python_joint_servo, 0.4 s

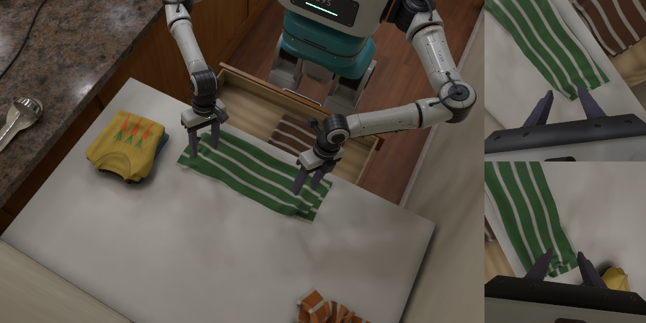R joints 86 32 -91 82 -102 73 -10, 597 -149 899, 26 8 -96, 86 -48 20, 61. L joints 93 41 -101 97 -101 68 -62, 556 183 899, 29 -7 -96, -82 50 -28, 62. Torso joints 361. Base. Camera 1093 274 2121, -38 -22 -90, -49 87 0
right.servo_j([1.507, 0.555, -1.591, 1.435, -1.779, 1.281, -0.173])
right.gripper.move(0.061)
left.servo_j([1.621, 0.720, -1.763, 1.684, -1.765, 1.192, -1.084])
left.gripper.move(0.062)
torso.move(0.361)
base.move(0.000, 0.000, 0.000)

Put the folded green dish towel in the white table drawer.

right.servo_j([1.505, 0.428, -1.574, 1.324, -1.772, 1.339, 0.136])
left.servo_j([1.641, 0.655, -1.774, 1.735, -1.761, 1.238, -1.245])
